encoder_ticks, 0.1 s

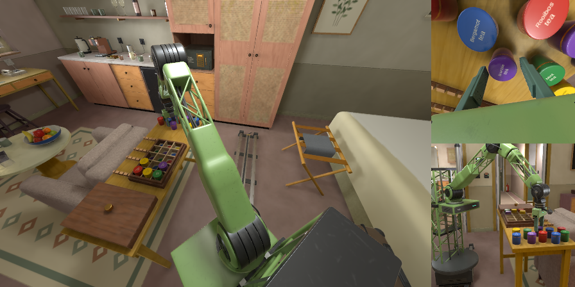R joints 8 53 83 0 44 -3, 985 -132 47, 0 0 -100, -8 -100 0, 64. Torso joints 609. Base. Camera 6 147 754, 58 -42 -70, -59 -81 0
2140,2652,2988,2046,2551,2011,64,609,0,0,2048

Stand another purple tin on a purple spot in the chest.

2140,2653,2988,2046,2551,2011,25,609,0,0,2048
